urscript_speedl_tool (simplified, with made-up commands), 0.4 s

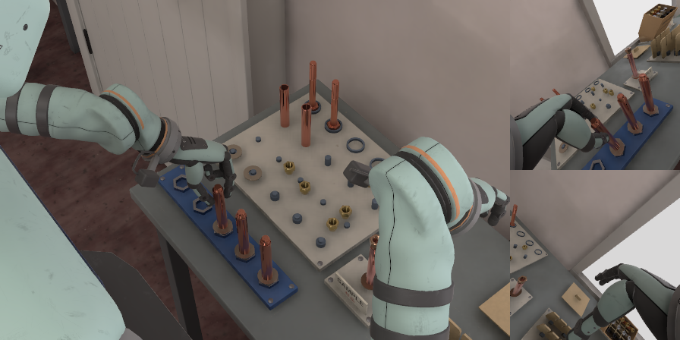R 189 729 488, 0 100 0, 80 0 60, 81, tips 13 -10 103, 18 89 104, 3 90 105. L -92 912 692, 16 96 -22, -89 5 -45, 7, tips 13 -25 104, 13 -51 106, 6 -38 53. Base. Camera 998, -3 78 63, 100 4 0

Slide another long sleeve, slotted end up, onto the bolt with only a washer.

right: speedl(in_tool([0.000, 0.000, 0.000, 0.00, 0.00, 0.00]), a=5)
right: rq_move(0)
right: set_thumb([0.000, 0.000, 0.000])
right: set_index([0.000, 0.000, 0.000])
right: set_middle([0.000, 0.000, 0.000])
left: speedl(in_tool([0.010, -0.002, -0.032, 0.00, 0.00, 0.00]), a=5)
left: rq_move(202)
left: set_thumb([0.001, 0.018, 0.001])
left: set_index([0.000, -0.020, 0.001])
left: set_middle([0.000, -0.001, 0.005])
set_base([0.000, 0.000, 0.000])
